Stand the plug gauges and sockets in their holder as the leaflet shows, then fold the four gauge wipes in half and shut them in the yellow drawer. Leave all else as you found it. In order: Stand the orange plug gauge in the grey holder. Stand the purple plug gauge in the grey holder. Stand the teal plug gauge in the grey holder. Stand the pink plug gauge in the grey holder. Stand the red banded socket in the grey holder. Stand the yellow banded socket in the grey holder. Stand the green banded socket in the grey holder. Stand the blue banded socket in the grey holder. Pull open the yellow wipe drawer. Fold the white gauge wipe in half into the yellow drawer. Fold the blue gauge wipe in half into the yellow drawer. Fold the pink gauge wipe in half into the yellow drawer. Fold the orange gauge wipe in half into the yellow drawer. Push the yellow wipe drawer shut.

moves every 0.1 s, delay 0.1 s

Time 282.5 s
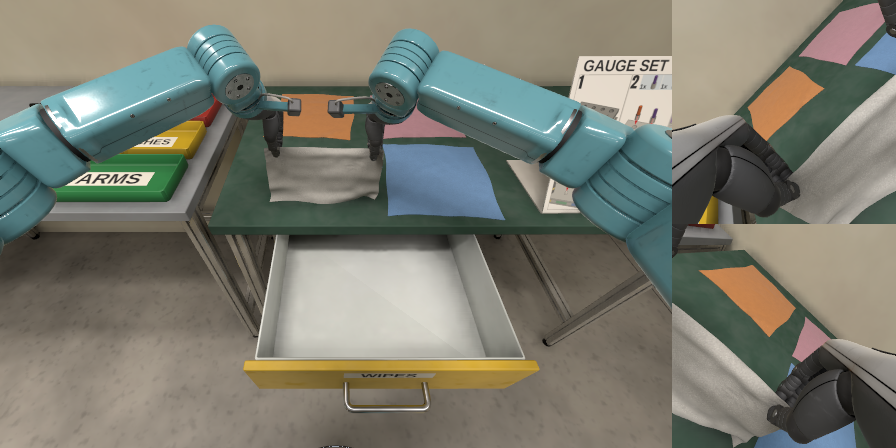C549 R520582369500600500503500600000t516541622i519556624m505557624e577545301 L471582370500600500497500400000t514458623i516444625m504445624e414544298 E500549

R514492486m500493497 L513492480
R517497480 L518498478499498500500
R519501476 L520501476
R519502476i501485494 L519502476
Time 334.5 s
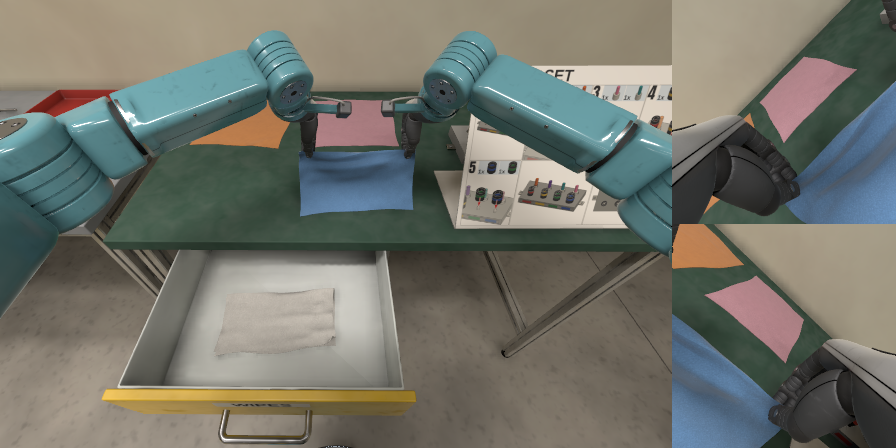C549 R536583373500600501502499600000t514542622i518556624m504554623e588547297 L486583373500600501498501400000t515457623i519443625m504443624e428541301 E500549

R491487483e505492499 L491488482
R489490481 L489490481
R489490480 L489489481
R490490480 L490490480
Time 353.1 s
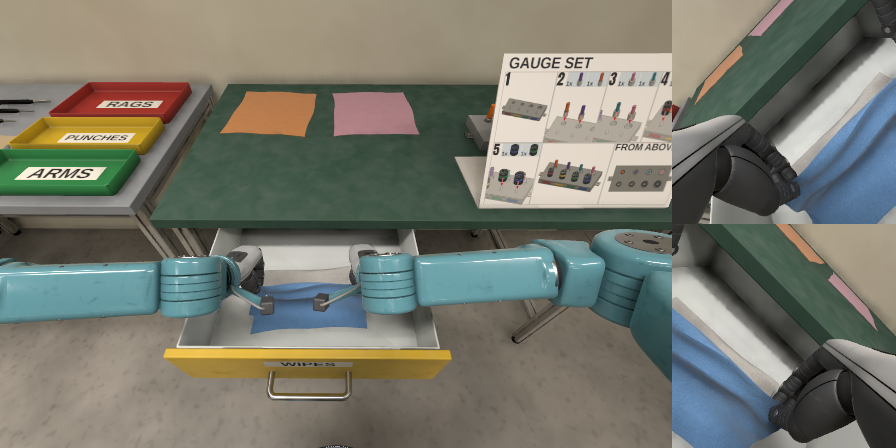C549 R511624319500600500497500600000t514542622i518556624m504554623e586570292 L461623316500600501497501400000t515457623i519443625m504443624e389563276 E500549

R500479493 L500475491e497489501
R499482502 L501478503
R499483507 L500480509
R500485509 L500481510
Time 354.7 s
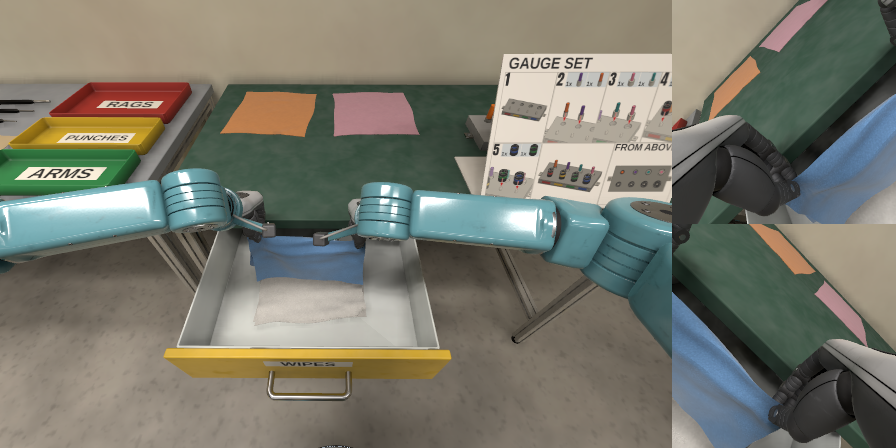C549 R511616340500600500497500600000t514542622i518556624m504554623e583562296 L461611340500600500497500400000t515457623i519443625m504443624e394556284 E500549

R500506510 L500505510
R500507503 L500507504
R500508500 L500507501
R500508500 L500507501
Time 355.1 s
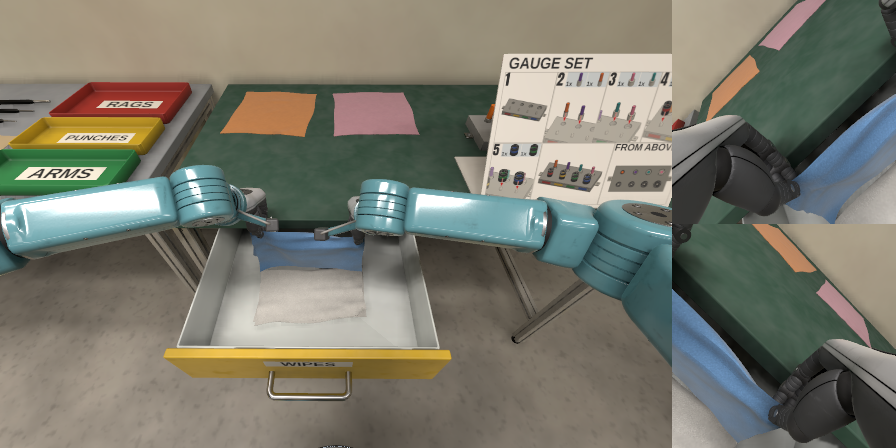C549 R511618343500600500496500600000t514542622i518556624m504554623e582564295 L461614343500600500497500400000t515457623i519443625m504443624e395557284 E500549

R501509501t504522490i502483493m500495498 L500507501
R501511500 L500508500
R501512496 L500506496
R502510491m501495498 L500504491
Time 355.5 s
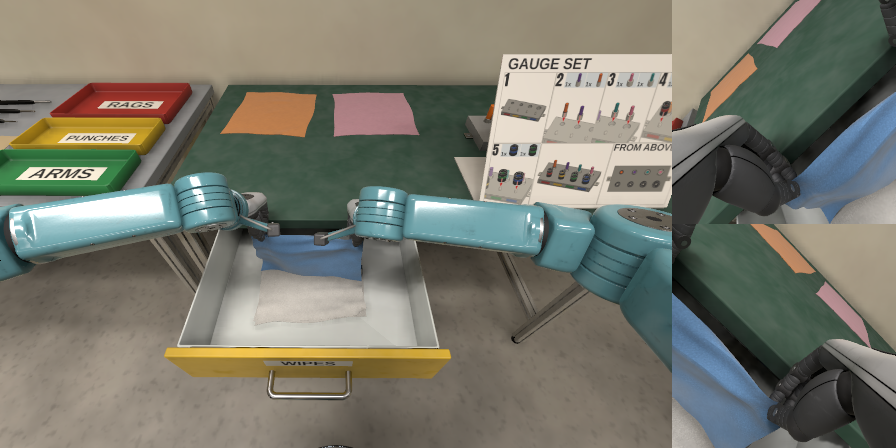C549 R511620342500600502496498600000t516543622i522555624m504553624e582565295 L461616343500600500497500400000t515457623i519443625m504443624e395559284 E500549

R502508488m501495497 L500503487
R501506487t503522490e503500499 L500503486
R500502487 L500502486
R500501487 L500503486
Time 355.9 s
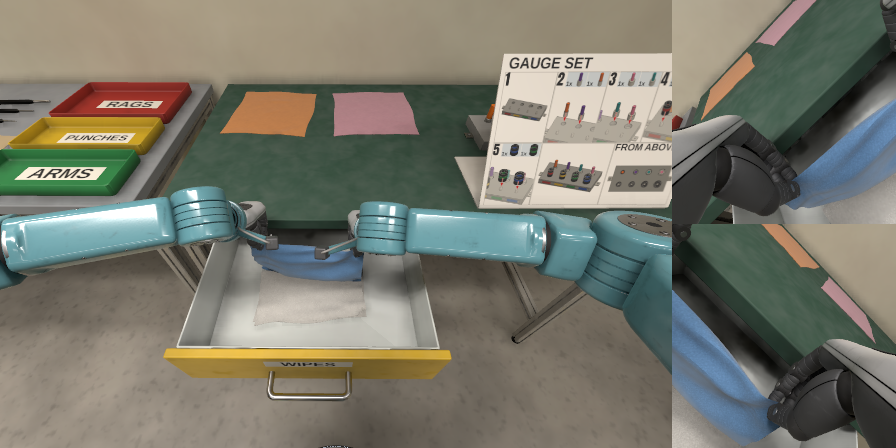C549 R511623337500600501497499600000t516543622i522555624m505554624e583566294 L461617337500600500497500400000t515457623i519443625m504443624e393560282 E500549

R500502487i498483493 L500503486e496499497
R500502488m500494497 L500503487
R500502492t502522489 L500501493
Rm500493497 L500501497
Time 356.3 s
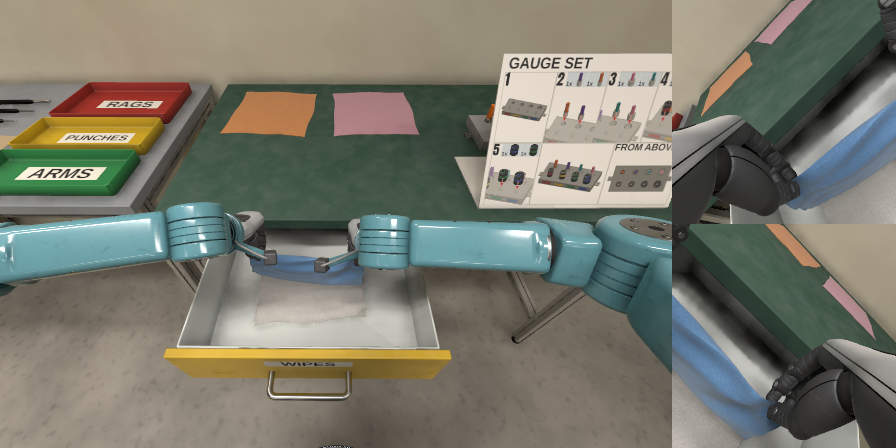C549 R511623332500600500496500600000t516543622i525554624m505554624e584567293 L461619332500600500497500400000t515457623i519443625m504443624e392560281 E500549

Rt503522489
hold
Rt503523489
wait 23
Lt503477489
hold
hold
hold
hold
hold
hold
hold
hold
hold
hold
hold
hold
hold
hold
hold
hold
hold
hold
hold
hold
hold
hold
R500501500 L500503501
R500503499 L500507502
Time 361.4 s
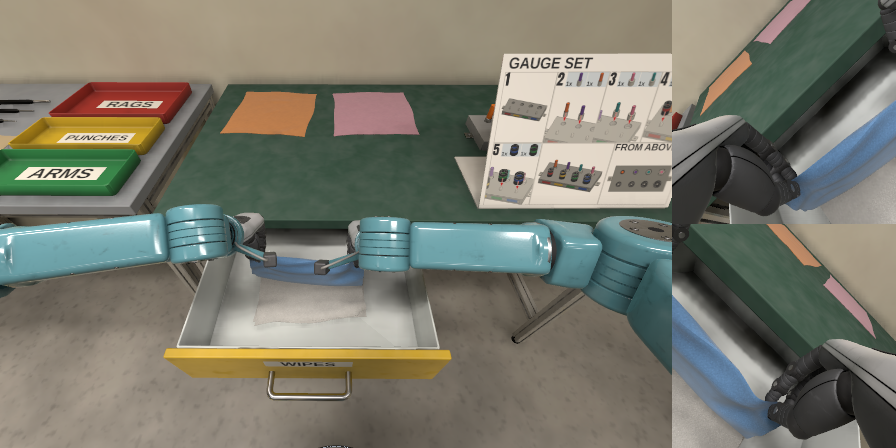C549 R511623332500600500497500600000t516544623i525553625m504554624e584567293 L461619332500600500497500400000t515457623i519443625m504443624e392560281 E500549

R500504499 L500508502
R500504499 L500507503
R500503498 L500507506
R500503498 L500506509
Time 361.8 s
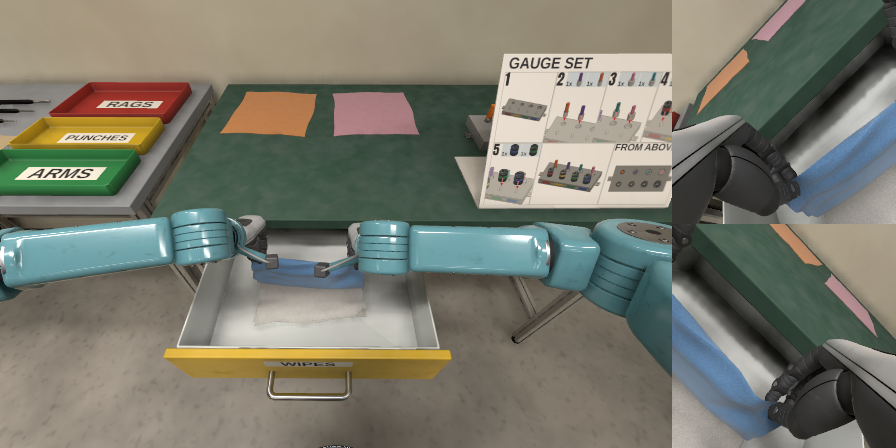C549 R511625332500600500497500600000t516544623i525553625m504554624e584568293 L461622334500600500497500400000t515457623i519443625m504443624e393561281 E500549

R500504498 L500505510
R500504497 L500505510
R500505496 L500506505
R500505495 L500506500
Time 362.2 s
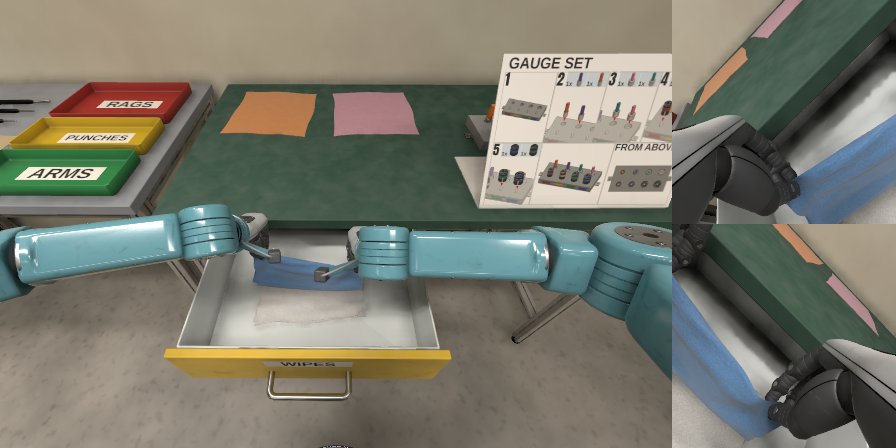C549 R511627330500600500496500600000t516544623i525553625m504554624e584569292 L461624337500600500497500400000t515457623i519443625m504443624e394562282 E500549

R500506495 L499507498
R500506494 L499507497
R500508493499500500500 L500508494499500500500
R500509491498500500500 L500510490498500500500
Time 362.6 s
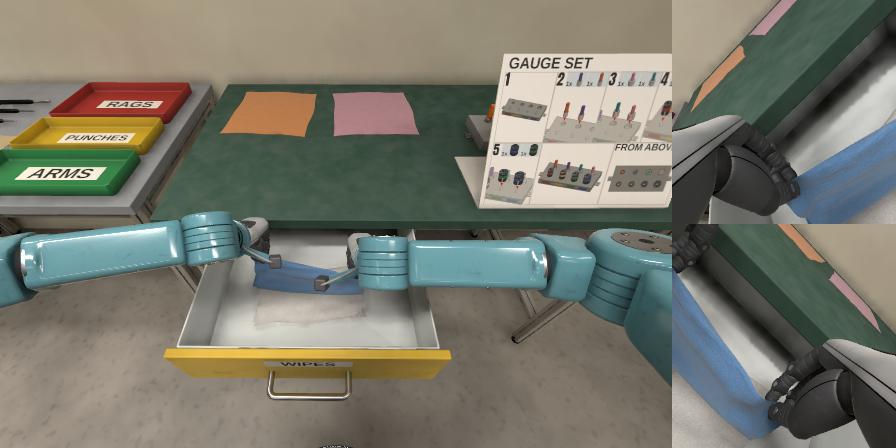C549 R511629328500600500497500600000t516544623i525553625m504554624e584571291 L461627336500600500496500400000t515457623i519443625m504443624e394564281 E500549

R500510489498500500500 L500511487498500500500
R500510489498500500500 L500511487498500500500
R500510490498500500500 L500511487498500500500e499502498
R500511490497500499500 L500511487497500500500
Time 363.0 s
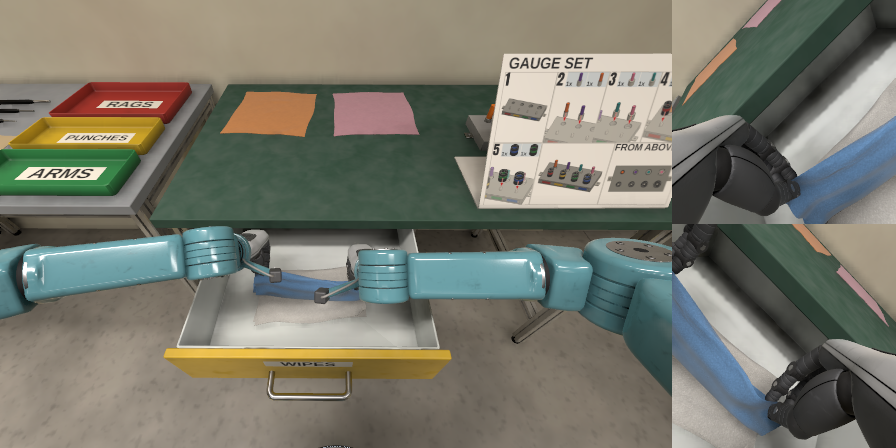C549 R511634323500600497497503600000t516544623i525554625m504554624e584573290 L461632330500600497497497400000t515457623i519443625m504444624e394566280 E500549

R500510489497500499500 L500510488497500500500
R500508489497500500500e500501499 L500510488497500500500
R500507489 L500509489497500501500
R500506490497500500500 L500509488497500501500t503477489
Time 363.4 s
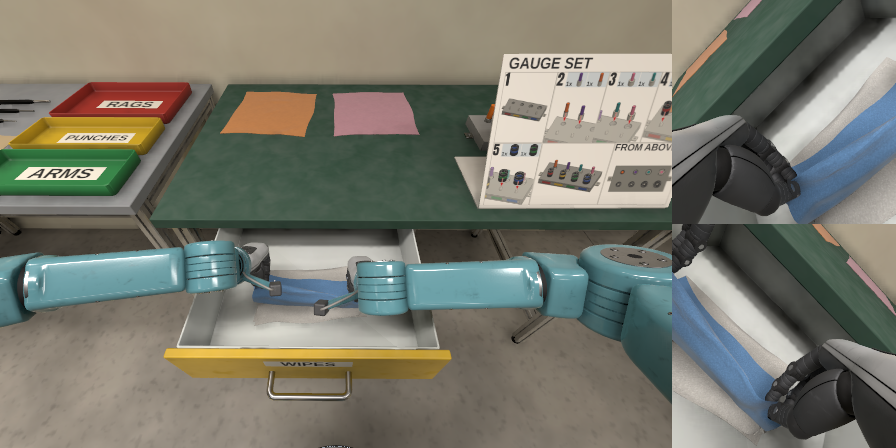C549 R511637319500600493496507600000t516544623i525554625m504554624e584575289 L461636325500600492497492400000t515457623i519443625m504444624e394567279 E500549

R500507490497500500500 L500509488497500500500
R499507490497500500500 L500508489
R500505493 L500505493499500500500
L500502498499500500500
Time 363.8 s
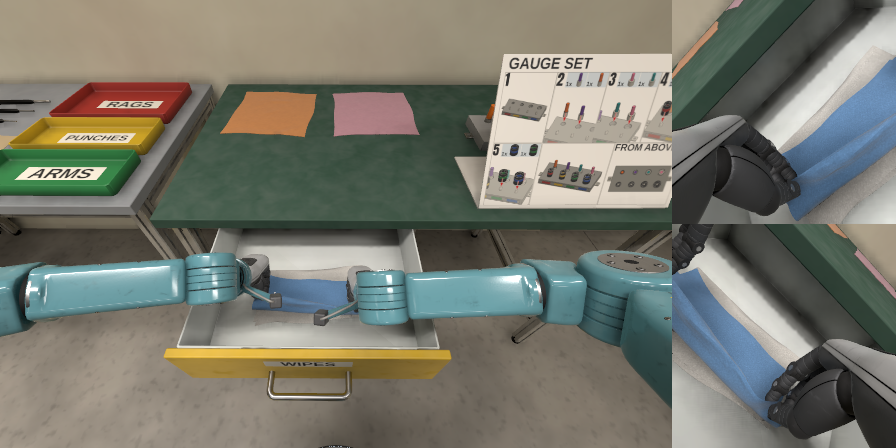C549 R511640315500599489497511599000t516544623i525554625m504554624e584576288 L461639321500599490497490401000t515457623i519443625m504444624e393569277 E500549

hold
hold
hold
hold
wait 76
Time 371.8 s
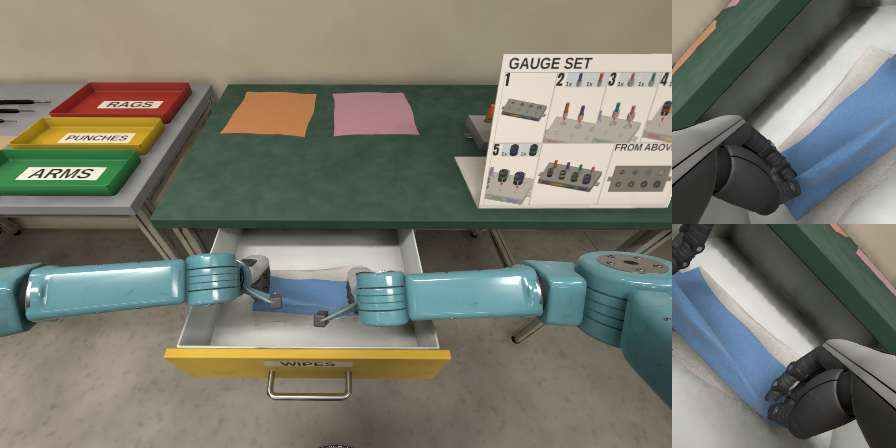C549 R511640315500599489497511599000t516544623i525554625m504554624e584576288 L461639321500599489497489401000t516457623i519443625m504444623e393569277 E500549

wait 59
R500503497499500500500 L500503496499500500500
R500505494498500500500 L500506492498500500500
R500506492497500500500 L500507490497500500500
R500506492497500500500 L500507491497500500500
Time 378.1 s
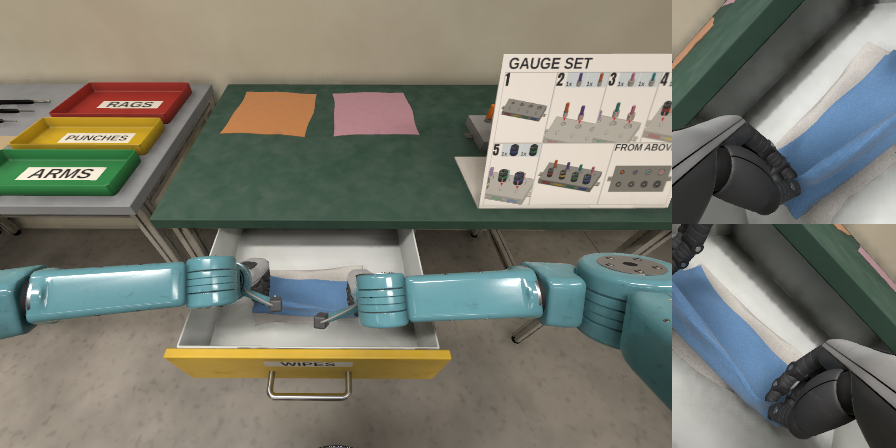C549 R511641313500599487497513599000t516544622i525554625m504554624e584577288 L461641319500599487497487401000t516457623i519443625m504444623e393570277 E500549

R500507492497500500500 L500507491497500500500
R500506493497500500500 L500507492
R500504495 L500505494498500500500
hold
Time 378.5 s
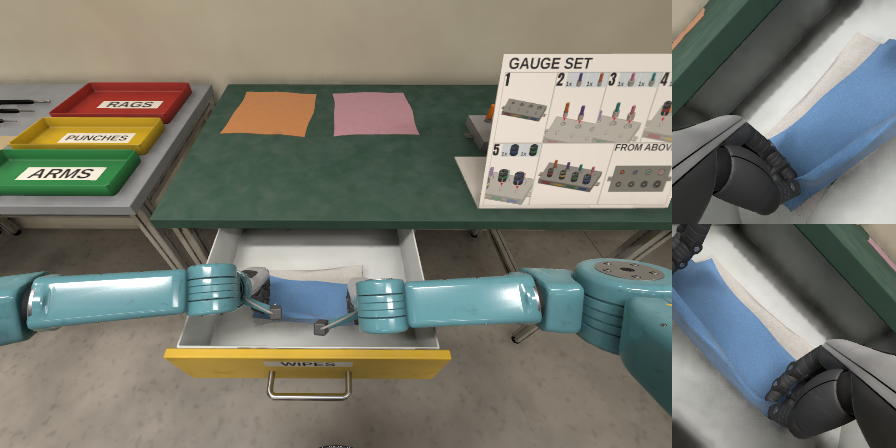C549 R511644310500599483496517599000t516544622i525554625m504554624e584579287 L461644315500599484497484401000t516457623i519443625m504444623e393571276 E500549

L500500500
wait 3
Li501518493m500506498
hold
hold
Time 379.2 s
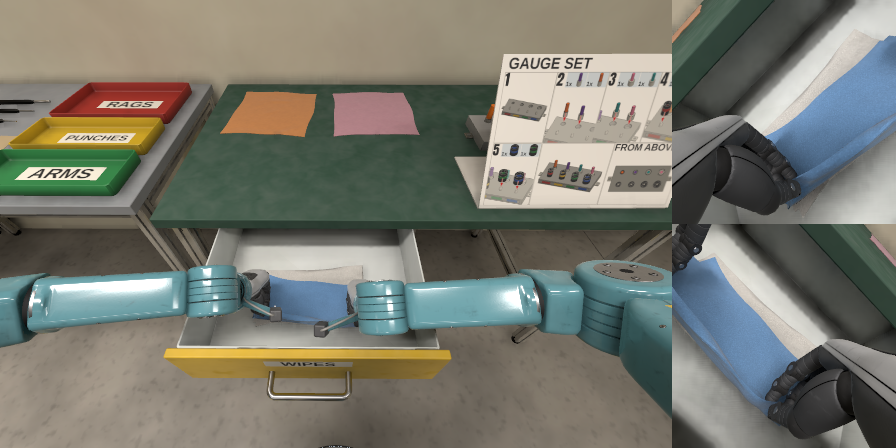C549 R511644310500599483496517598000t516544622i525554625m504554624e584579287 L461644315500598483497483402000t517457623i520444625m504445624e393571276 E500549

Rt503521490 L500500499
R500501499t501513494i495490495m500496498 L500501498t500486494i500511496m501502499
Rt500496500i495503499m500506500 L500501498t499504500i500499499m501494501
Rt500492502i498503501m500504501 L500501498t498507501i500498500m500496501
R500499499t501485502i498509501m500510501 L500500497t498514501i500491500m500491501
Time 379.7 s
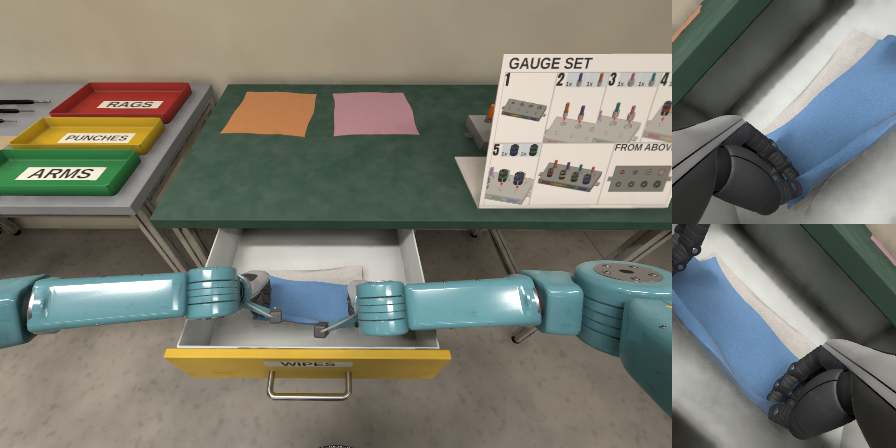C549 R511644309500599483497517599000t515542622i522556624m504557624e584579287 L461644314500599483497483402002t517459623i521443625m504442624e393571276 E500549

R500498499t500489502i499506501m500504501 L500498497t499509501i501495501m500497501
R500495501t500490500i499509500m500507500 L500495498t500509501i500492501m500494501
R500492503t500493500i500507500m500506500 L500492499501500500500t500506500i500494500m500495500
R500487505501500500500i500505500 L500487501502500500500i500495500
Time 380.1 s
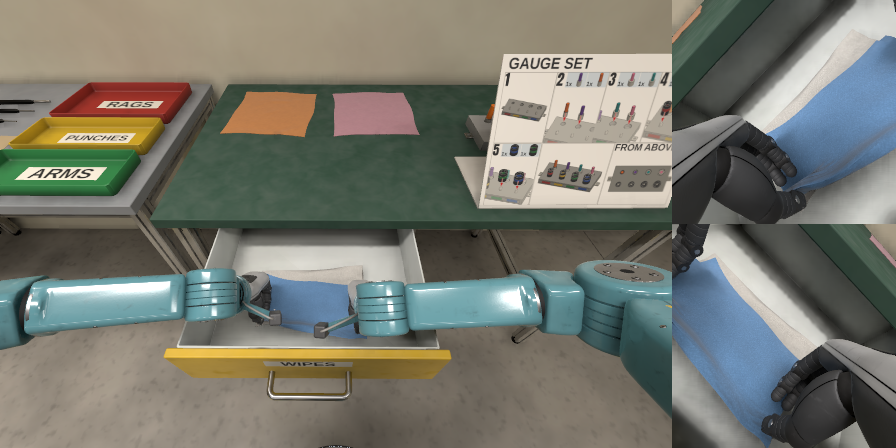C549 R511643310500599483497517599021t515529624i521565625m504564625e584578287 L461643313500599483497483402021t515471624i521435626m504435626e392571276 E500549

R500483506503500500500t500498500e501490506 L500482503502500500500e497491504
R501480508503500500500 L500480504503500500500e497489504
R500480508503500500500 L500481504503500500500
R500481508503500500500 L500481504503500500500
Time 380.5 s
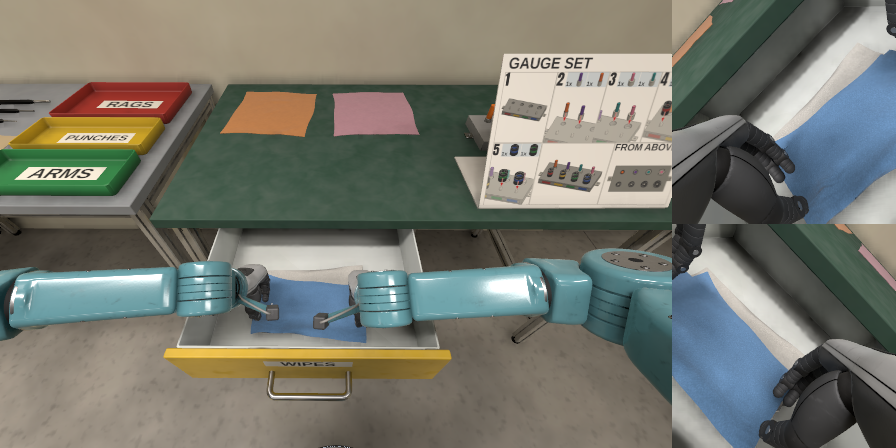C549 R511636312500599487496513599028t515525624i521568625m504568625e585574289 L461636314500599487497487401028t515474624i521432625m504432625e391567276 E500549

R500482507503500500500 L500482504503500500500
R500489505 L500488502
R500496501
hold
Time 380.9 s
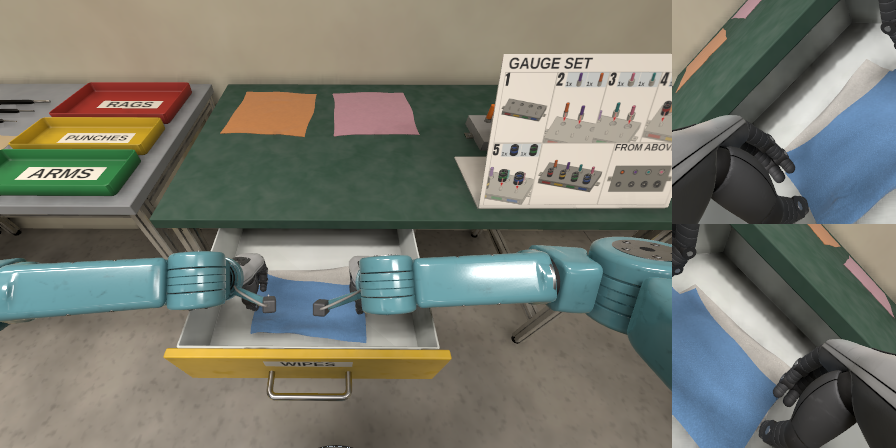C549 R511630315500599490496510599028t515525624i521568625m504568625e585572290 L461630316500599490497490401028t515474624i521432625m504432625e390565277 E500549

hold
hold
L500507508501500500500t500506500i500494500m500494500
L500514516502500500500t500509500i500491500m500491500
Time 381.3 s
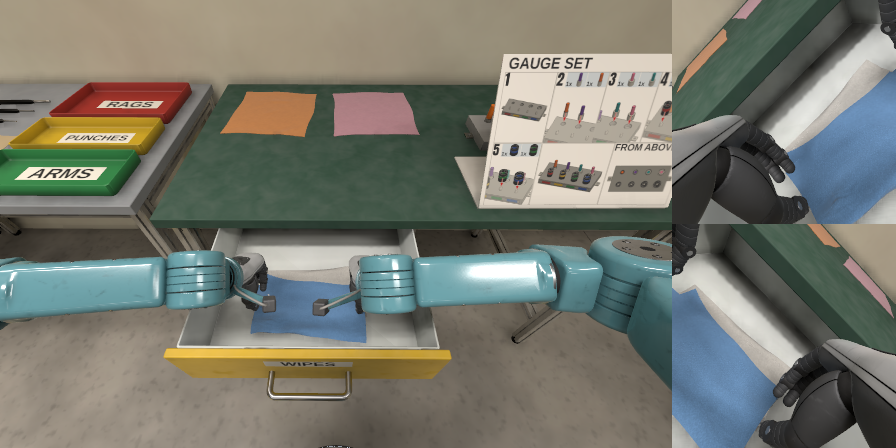C549 R511630315500599490497510599028t515525624i521568625m504568625e585572290 L461630317500600490497490401030t515475624i521430625m504431625e391565277 E500549

L500517520502500500500
L500517519502500500500t500505500
L500516519503500500500
L500516519503500500500
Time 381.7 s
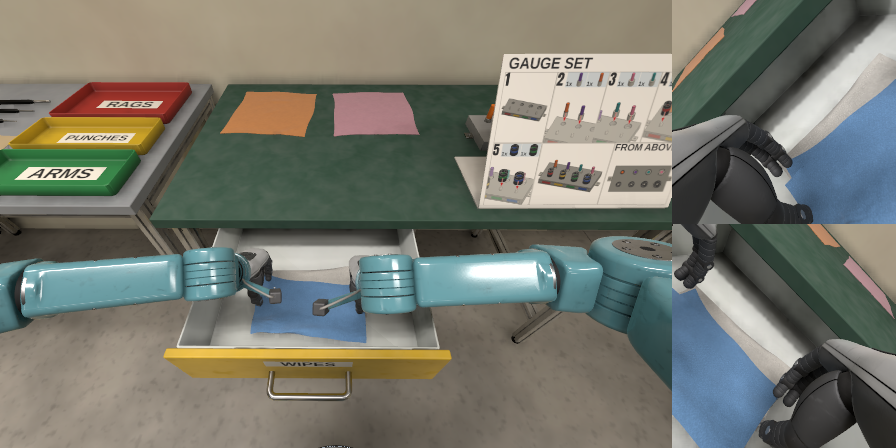C549 R511630315500599490497510599028t515525624i521568625m504568625e585572290 L461638325500600493497493400045t515483624i521423625m504423625e394569278 E500549

L500516514e507504504
L500515508
L500515505
L500515504
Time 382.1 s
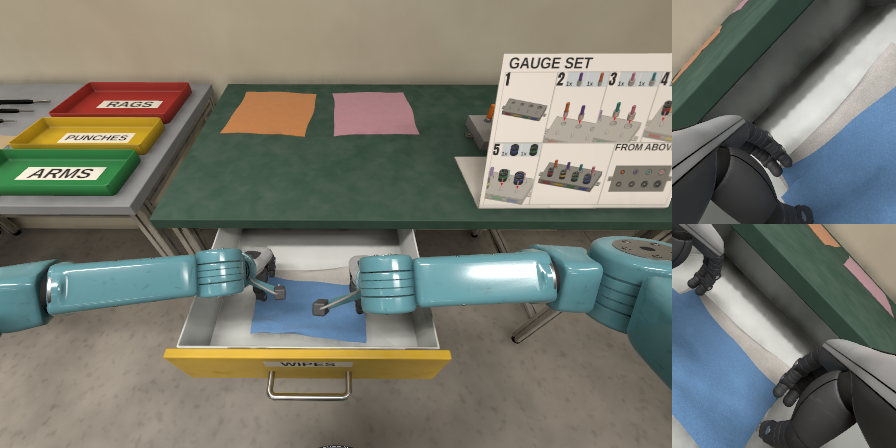C549 R511630315500599490497510599028t515525624i521568625m504568625e585572290 L461644330500600495497495400046t515484624i521423625m504423625e397571279 E500549

L500511503
L500507501
L500506500
L500505499
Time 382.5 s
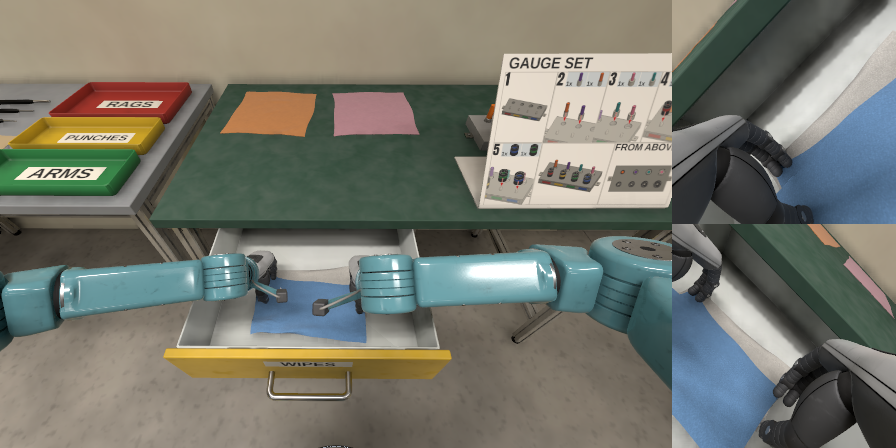C549 R511630315500599490496510599028t515525624i521568625m504568625e585572290 L461648330500600495497495400046t515484624i521423625m504423625e398573279 E500549

L500503500
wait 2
Lt500498500i500502500m500502500
L500501502t501494500i500504500m500501500
L500501503499500500500t501485498i500509499m500504499
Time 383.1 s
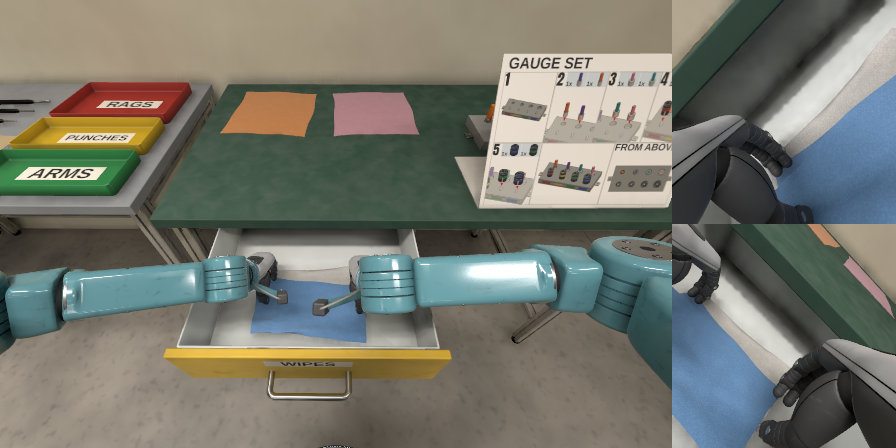C549 R511630315500599490497510599028t515525624i521568625m504568625e585572290 L461649331500600495497495400044t515483624i521424625m504424625e398573279 E500549

L500501503t502477495i499515497m500507498
L500501503499500500500t502475493i499517496m500509498
L500500503499500500500i500513497m500509499
L500499503499500500500t500492498m500507500
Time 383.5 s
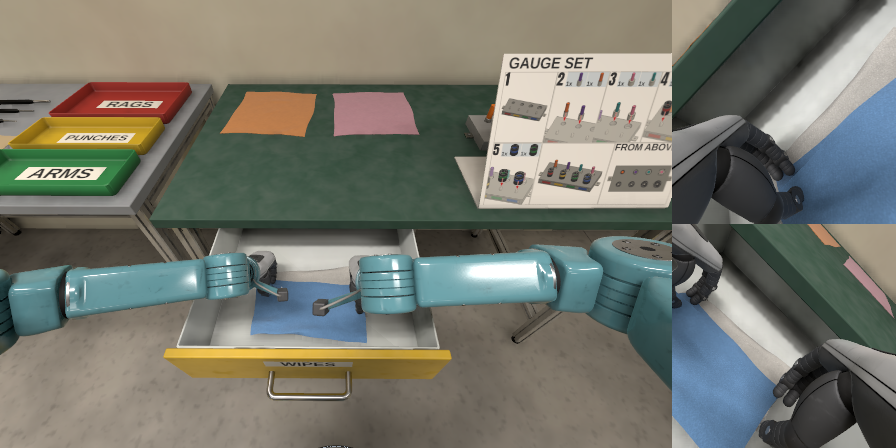C549 R511630315500599490497510599028t515525624i521568625m504568625e585572290 L461649332500600494497494400007t517458619i520441622m504432623e399573280 E500549

L500500503499500500500t499500501i500502500
L500500503t499503503i500500501
L500500503499500500500t498518506i500491503m500496502
Lm500496502
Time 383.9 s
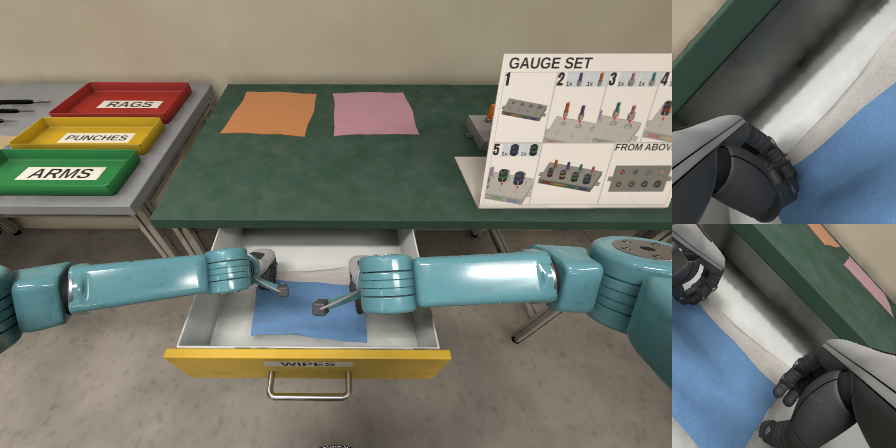C549 R511630315500599490497510599028t515525624i521568625m504568625e585572290 L461649333500600492497492400002t516457620i521443623m504438623e399572280 E500549

hold
Li500497501m500498501
Li500497501
hold
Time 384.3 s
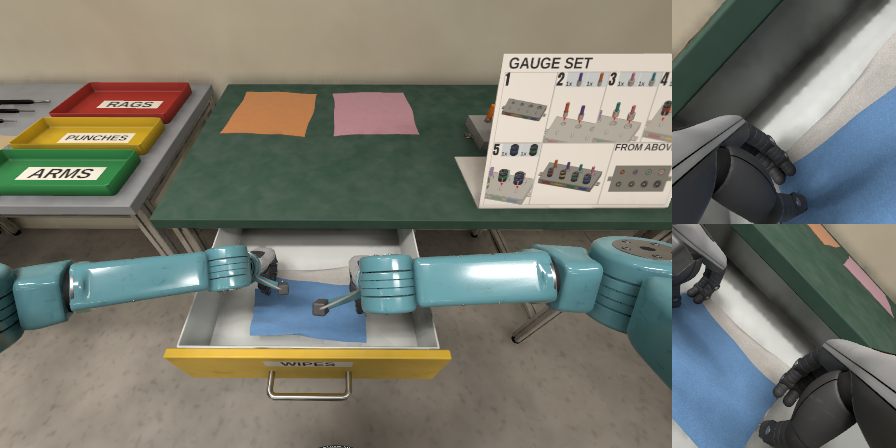C549 R511630315500599490497510599028t515525624i521568625m504568625e585572290 L461649333500600492497492400023t515472624i521435625m504434625e399572280 E500549

hold
Li501497501m500499501
L500501500501500500500
L500501499503500500500m500499501
L500502499505500500500
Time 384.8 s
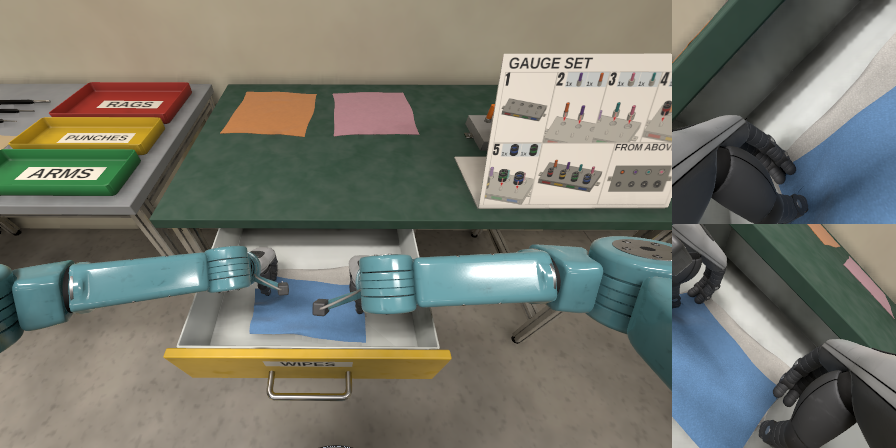C549 R511630315500599490497510599028t515525624i521568625m504568625e585572290 L461648333500600494497494400024t515473625i521433626m504434626e399573280 E500549

L500503499506500500500
L499504499506500500500
R500500501 L499503499504500500500i500499500
hold
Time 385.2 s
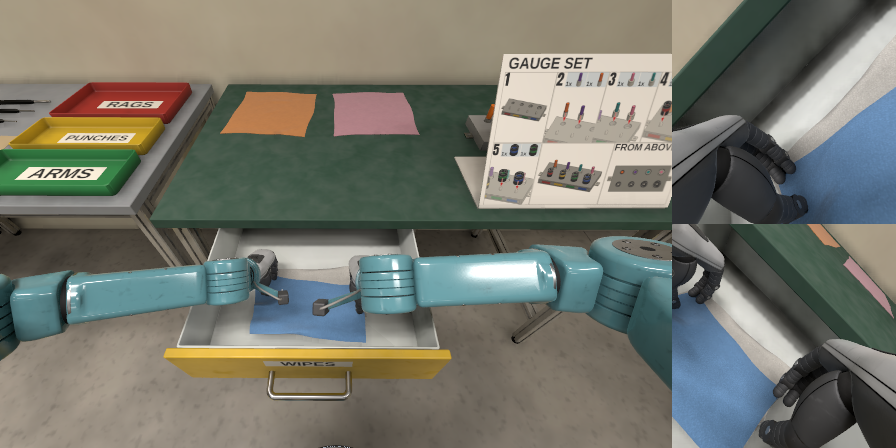C549 R511630315500599490496510599028t515525624i521568625m504568625e585572290 L461649333500600502497502400025t515473624i522432626m504433626e398574278 E500549

Lt501500500i499501500
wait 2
Lm500499500
hold
L499502500t501498500i500503499m500502499
L499502501t501496499i500505499
L499502502t501491498i500507498m500504499
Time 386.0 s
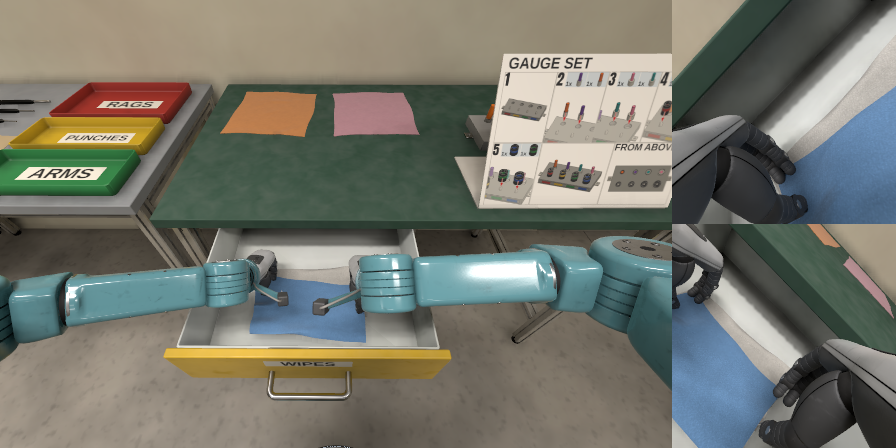C549 R511630315500599490497510599028t515525624i521568625m504568625e585572290 L461649333500600502497502400022t515472624i521436625m504434625e398574278 E500549

L500502503t502484496i500510497m500505499
L500502503t502479492i500514495m500508497
L500501503t502479492i499513495m500508497
L500501503i499510497m500507498
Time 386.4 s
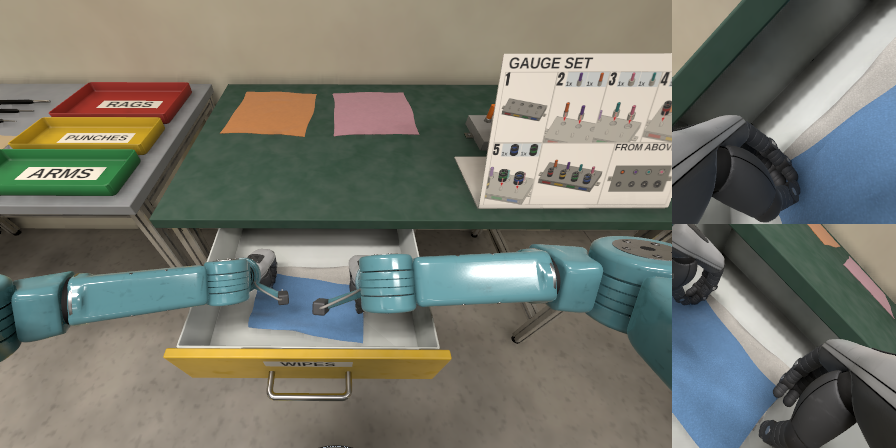C549 R511630315500599490497510599028t515525624i521568625m504568625e585572290 L461649334500600502497502400000t516455619i521446622m504442622e399575278 E500549

L500500503
L500500503t503488495i500512496m500503500
Lt503489496i500511496m500503500
L500500501t502491497i500510496m500502500
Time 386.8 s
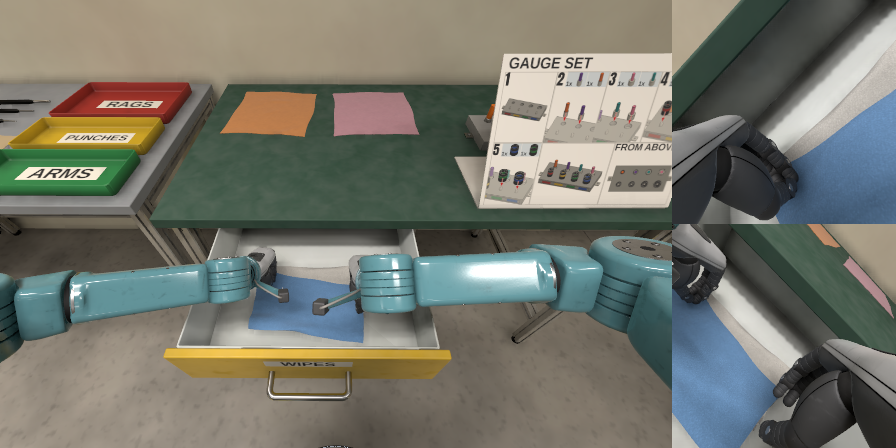C549 R511630315500599490497510599028t515525624i521568625m504568625e585572290 L461649335500600502497502400000t515454620i521446623m504446622e399574279 E500549

Lt502494498i500508497m500501500
Lt501497500i500506499m500500501
Lt501500500i499504499m500499501
L500499500t501500500i499503499m500498501
L500496500498500500500t501505501i500498500m500496501e499494503
L500494501497500500500t500510503i500492501m500492502e499492505
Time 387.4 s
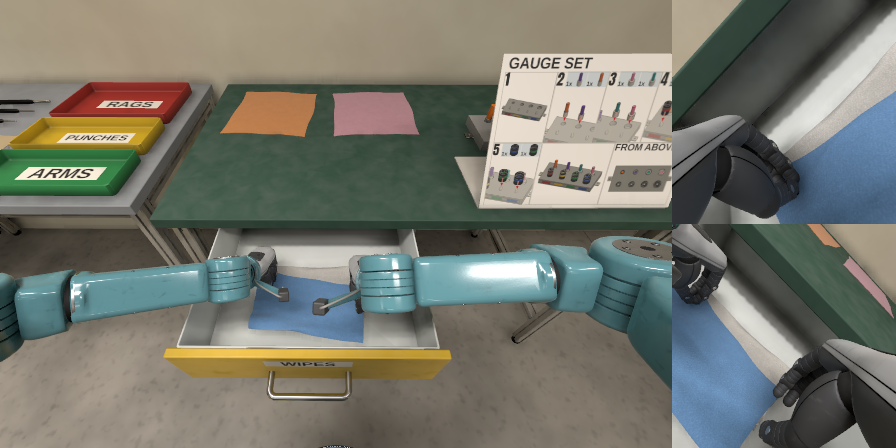C549 R511630315500599490497510599028t515525624i521568625m504568625e585572290 L461649335500600502497502400000t515457621i521447624m504445624e399574279 E500549

L500495503496500500500t500516503i500487501m500488501
L500498503496500500500
hold
hold
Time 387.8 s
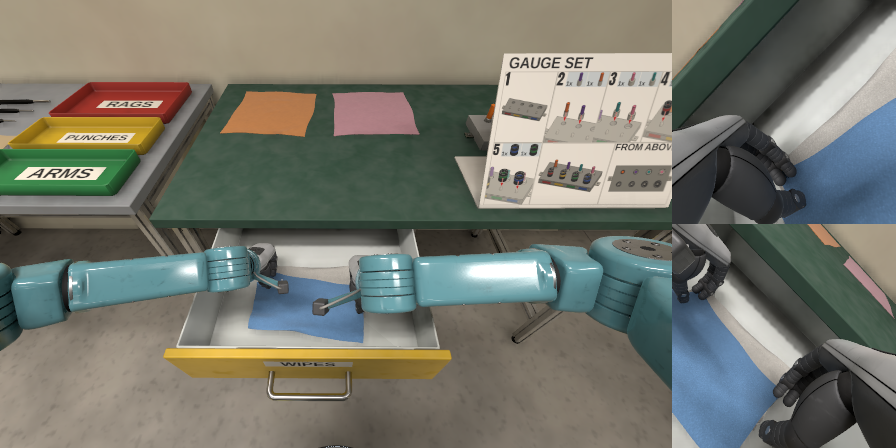C549 R511629315500599490497510599028t515525624i521568625m504568625e585572290 L461647336500600496497496400023t515472624i521434625m504434625e399572281 E500549

Li500499500
Lt500501500
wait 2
L500502500
L500504500
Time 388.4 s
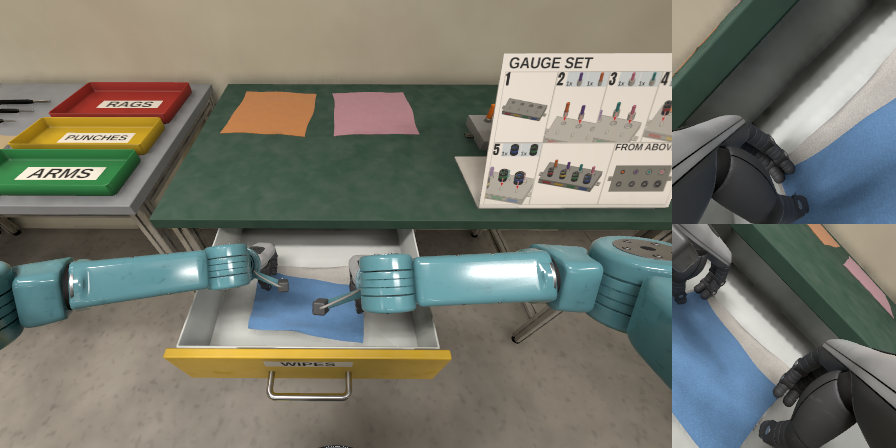C549 R511629315500599490497510599028t515525624i521568625m504568625e585572290 L461647336500600496497496400026t515474625i521433625m504433625e399572281 E500549

L500505500
L500505500
L500504500
hold
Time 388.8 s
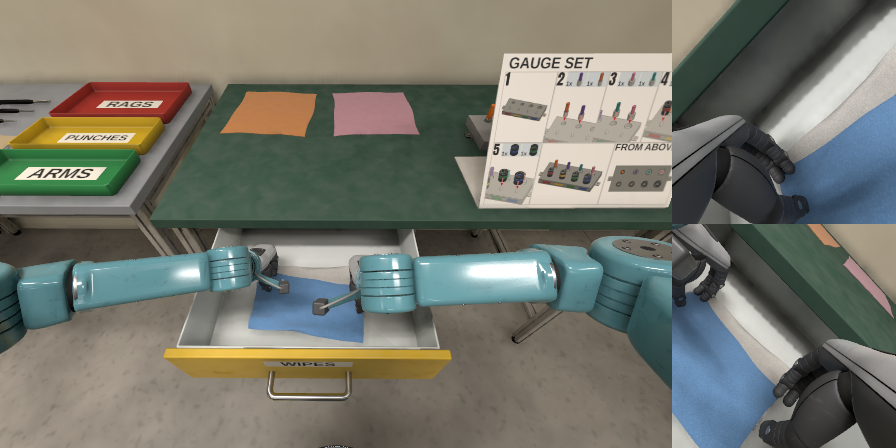C549 R511629315500599490497510599028t515525624i521568625m504568625e585572290 L461649336500600496497496400026t515474625i521433625m504433625e400573281 E500549

hold
L500502501t500498499
L499503502t501491498i500504499m500501500
L499503503t502482495i500510498m500504499
Lt503474491i500515495m500507497
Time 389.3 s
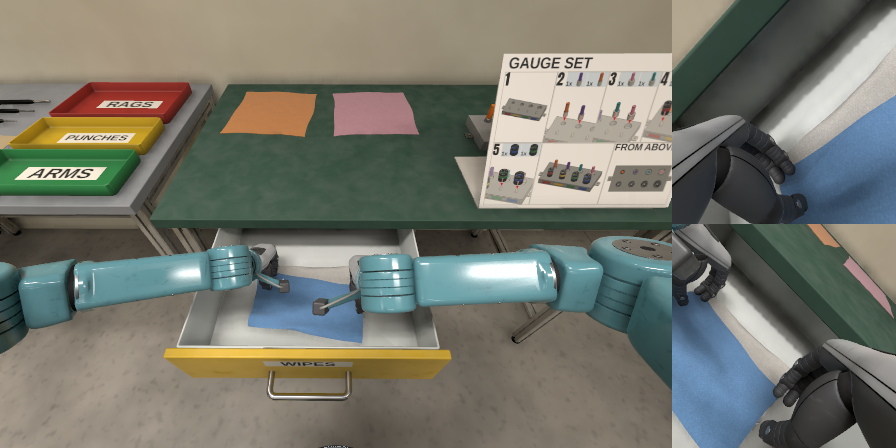C549 R511630315500599490497510599028t515525624i521568625m504568625e585572290 L461649337500600496497496400016t516467623i521437624m504435624e400573281 E500549

L500502502501500500500t502478491i499514495m500507498
L500502503t501486494m500506498
L500501503t501488495i499510497m500504500
L499501503t502487495m500503500
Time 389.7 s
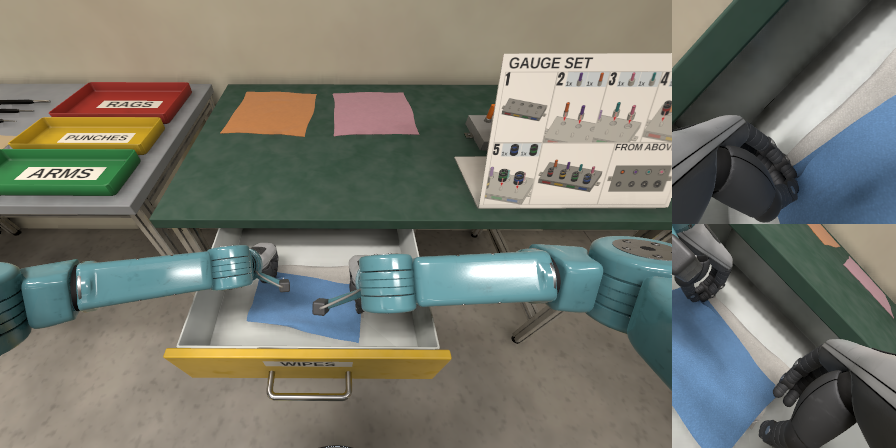C549 R511629315500599490497510599028t515525624i521568625m504568625e585572290 L461649338500600497496497400000t516456619i520442623m504442622e401573281 E500549

Lt502486495i500512496m500504500
Lt502485494i500513495m500504499
Lt502486494i500513495m500504499
Lt501488495i500512496
Lt501490496i500511496
Lt501491497i500510497m500502500
R500499501501500500500 L500501500t500493498i499508497m500501500
